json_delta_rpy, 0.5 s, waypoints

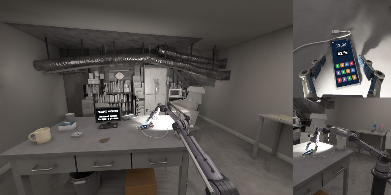R 588 -355 23, 39 42 -82, 73 -69 0, 94. Camera 54 404 465, 57 -80 -17, -82 -58 0

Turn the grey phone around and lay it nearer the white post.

{"arm": {"position": {"x": 1.3, "y": 0.0, "z": -4.6}, "rotation": {"roll": 0.0, "pitch": 0.0, "yaw": 0.4}}}
